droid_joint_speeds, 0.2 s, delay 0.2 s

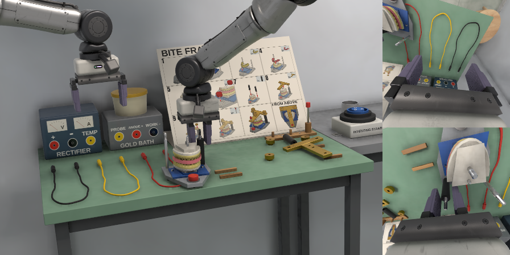R joints -41 0 -32 91 -25 -57 45, 4 -45 929, 0 -1 -100, 10 100 -1, 27. L joints -24 47 -70 125 -9 -74 79, -7 190 1054, 0 0 -100, 0 100 0, 94. Torso joints 745. Base. Camera -1326 369 1337, 93 -27 -26, -30 -95 -6

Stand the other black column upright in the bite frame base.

[-0.20, 0.32, 0.14, 0.49, 0.02, 0.11, -0.02, 0.72, 0.00, -0.01, 0.00, 0.00, 0.00, 0.00, 0.00, 0.00, -0.001, 0.000, 0.000, 0.00]
